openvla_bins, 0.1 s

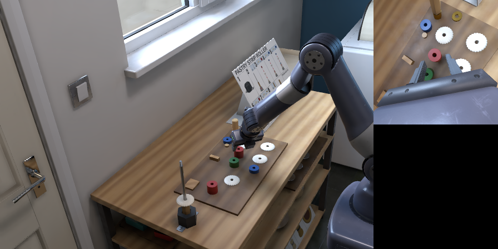R 211 84 1558, -8 44 89, 96 -21 19, 51. Base. Camera 984, -9 -85 -53

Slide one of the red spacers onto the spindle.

127 130 133 128 128 128 119 128 128 128
